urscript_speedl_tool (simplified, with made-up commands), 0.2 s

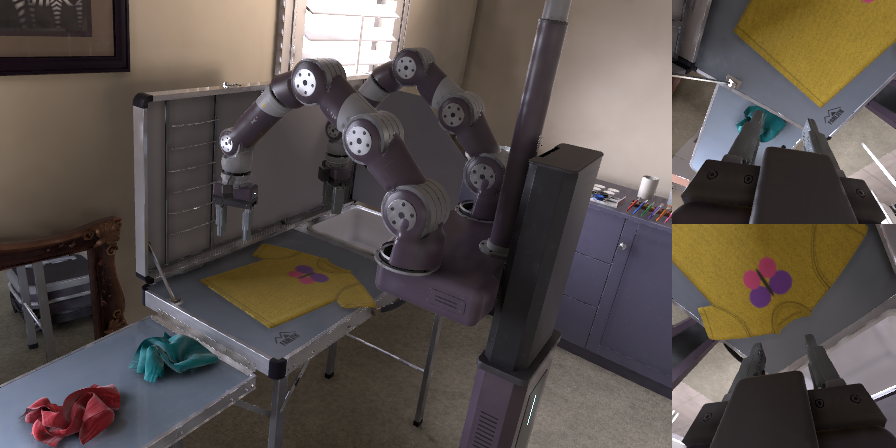R 53 588 1590, 1 100 -1, -40 1 92, 54. L -183 580 1318, 1 100 -1, 97 -1 -24, 54. Base. Camera 1580, 4 37 93, 99 -11 0

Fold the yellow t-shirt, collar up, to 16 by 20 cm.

right: speedl(in_tool([0.011, 0.109, 0.125, 0.01, 0.00, -0.52]), a=5)
right: rq_move(114)
left: speedl(in_tool([0.094, -0.085, 0.127, -0.01, 0.00, 0.64]), a=5)
left: rq_move(114)
set_base([0.000, 0.000, 0.00])
